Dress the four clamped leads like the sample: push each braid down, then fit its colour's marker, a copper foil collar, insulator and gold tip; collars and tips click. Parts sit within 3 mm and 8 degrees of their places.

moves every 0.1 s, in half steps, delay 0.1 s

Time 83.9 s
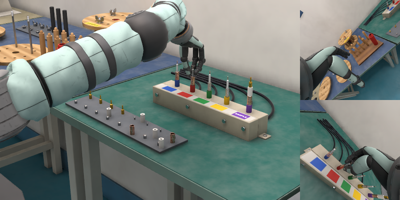C523 R526610565500600500576500565007t513530604i520550605m505549605e495561475 L371565608500600500425500434081t513510603i518411604m503410605e304571574

Rt501510497i499496499m500495498
hold
hold
Rt499500500i500499500m500499500
hold
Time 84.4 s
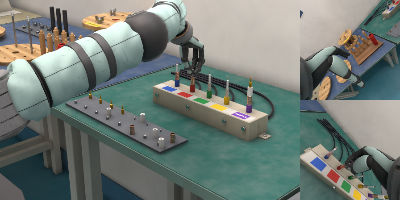C523 R526610565500600500576500565000t513538602i519547604m505545603e495561475 L371565608500600500425500434081t513510603i518411604m503410605e304571574

hold
R501498496t500501500
hold
R499504494
R499512496i500498500m500499500
R501518496
R499522496t501502499m500499500
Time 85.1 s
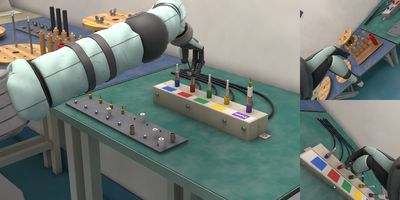C523 R526611565500600500576500565000t513537603i519546604m505545604e496561475 L371565608500600500425500434081t513510603i518411604m503410605e304571574

R499526496t500501500
hold
hold
R501530496m500501500
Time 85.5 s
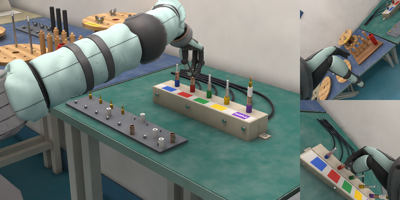C523 R526611565501600502576498565000t513537603i519545604m505544604e496562475 L370564608500600500425500434081t513510603i518411604m503410605e304571574

R499532496i500501500
R499532494
Ri500501501
hold
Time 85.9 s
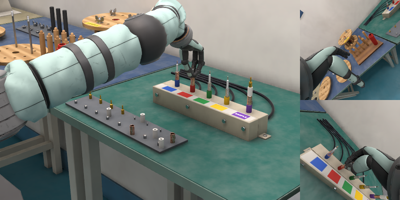C523 R526612565501600502576498565000t513536603i519545603m505544603e496563475 L370565608500600500425500434081t513510603i518411604m503410605e304571574

hold
R499522494t500500499i500502501m500502501
R499514494t500495501i501505502m500505502
R499506494t500490501i501508502m500509502
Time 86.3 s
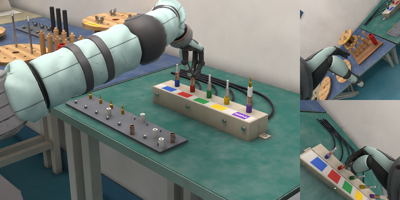C523 R526612565501600502576498565000t513536603i519545603m505544603e496562475 L370565608500600500425500434081t513510603i518411604m503410605e304571574

R499496494t500489501i501509502m500510502
R501476496t500492501i501510502m500510502
R499454496i500509502m500507502
R492450490i500503501m500502501
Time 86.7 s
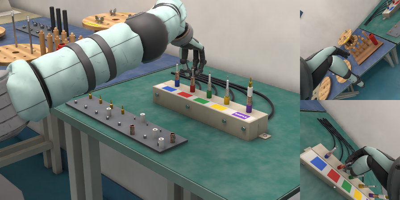C523 R526610565500600500576500565014t513527604i520552605m505553605e495561475 L371565609500600500425500434081t513510603i518411604m503410605e304571574

R484460480t500499500i500500501m500499500
R465476460i500498500
R447490440e525476444
R435502428e527482436
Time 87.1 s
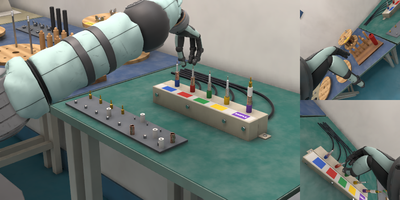C523 R522602560500600500576499565017t513525604i520555606m505555605e497554470 L370565608500600500425500434081t513510603i518411604m503410605e304571574

R427512424e522482439
R427518424
R427526424
R429534427
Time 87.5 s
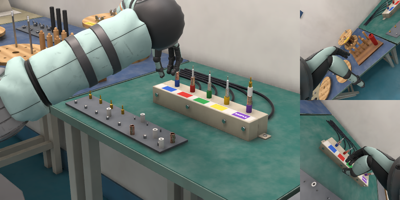C523 R507604545501600501576499565017t513525604i520554606m505554605e502549455 L371564608500600500425500434081t513510603i518411604m503410605e304571574

R433542427
R440552433
R448560445
R463554460
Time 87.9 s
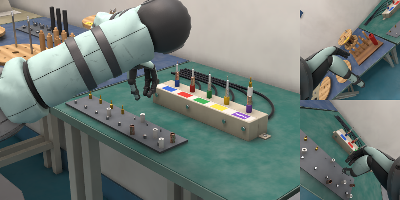C523 R492613529501600501576499565017t513525604i520554606m505554605e504549447 L371564608500600500425500434081t513510603i518411604m503410605e304571574

R478540477
R492522488
R499506496
hold
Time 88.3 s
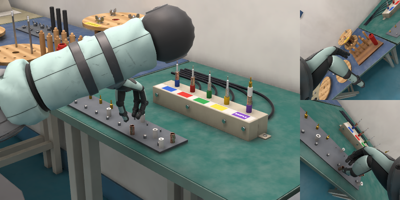C523 R486623524500600500576500565017t513525604i520554606m505554605e505553448 L371565608500600500425500434081t513510603i518411604m503410605e304571574

hold
hold
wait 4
R501512496
R501526496
